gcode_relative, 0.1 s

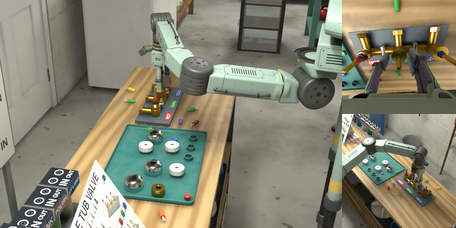R 774 -153 93, 0 0 -100, 5 -100 0, 49. Camera 205 1430 869, 28 -84 -47, -95 -32 1

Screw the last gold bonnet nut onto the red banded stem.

G91 G1 X-0.1 Y0.5 Z20.1 A0.0 B0.0 C0.2 S51.5
